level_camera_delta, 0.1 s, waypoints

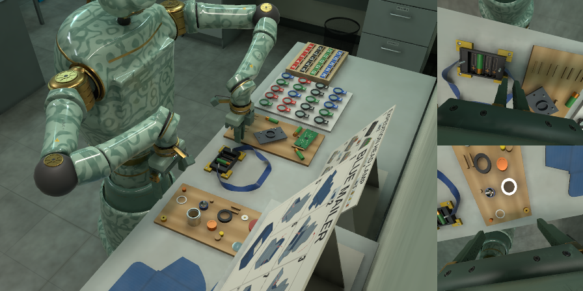R -151 920 850, -1 100 0, -48 0 -87, 110. L 54 984 1101, 0 100 0, 52 1 85, 12. Base. Camera 1049, -1 68 73, 100 2 0

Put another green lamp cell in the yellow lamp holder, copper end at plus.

R499501500500501499500 L542494549500496500514 B500500500
